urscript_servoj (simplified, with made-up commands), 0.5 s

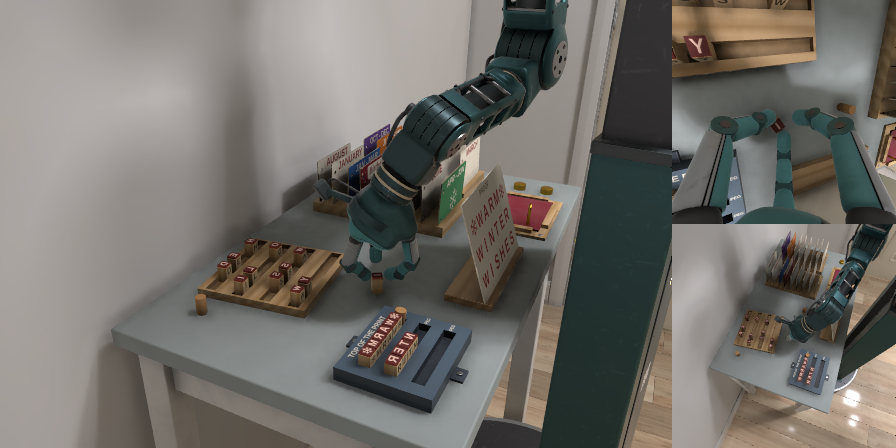R joints -87 -13 99 -28 -65 -163, 180 208 42, 26 -31 -91, -38 -90 20, 23, tips 0 -20 152, 17 10 153, -17 10 152. Torso joints 825. Base. Camera -238 854 472, 55 -72 -43, -80 -60 -1
servoj([-1.5097, -0.2234, 1.7278, -0.4832, -1.1361, -2.8490])
rq_move(214)
set_thumb([0.000, -0.020, 0.152])
set_index([0.017, 0.010, 0.153])
set_middle([-0.017, 0.010, 0.152])
set_torso([0.825])
set_base([0.000, 0.000, 0.0000])

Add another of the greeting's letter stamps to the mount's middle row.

servoj([-1.5106, -0.2196, 1.7022, -0.4864, -1.1133, -2.8418])
rq_move(230)
set_thumb([0.000, -0.017, 0.151])
set_index([0.012, 0.007, 0.151])
set_middle([-0.012, 0.007, 0.150])
set_base([0.000, 0.000, -0.0004])
